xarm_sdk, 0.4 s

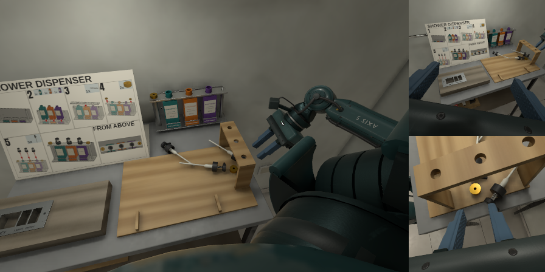R 284 -432 100, 32 50 -80, 84 -54 0, 35. L 262 330 405, 62 -72 -32, -79 -59 -18, 110. Base. Head -40 44. Camera 92 -53 535, 55 -46 -69, -64 -77 0
right.set_servo_cartesian([284.2, -431.9, 100.4, -179.7, -36.7, 57.1])
right.set_gripper_position(269)
left.set_servo_cartesian([261.7, 330.5, 405.2, -151.1, -68.5, -80.2])
left.set_gripper_position(850)
base.move(0.0, 0.0, 0.0)
head.move(-40.1, 43.9)

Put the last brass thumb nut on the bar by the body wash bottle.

right.set_servo_cartesian([288.4, -426.1, 75.2, -179.8, -36.6, 57.0])
left.set_servo_cartesian([261.6, 330.5, 405.1, -151.0, -68.6, -80.2])
base.move(-0.1, -0.1, 0.0)
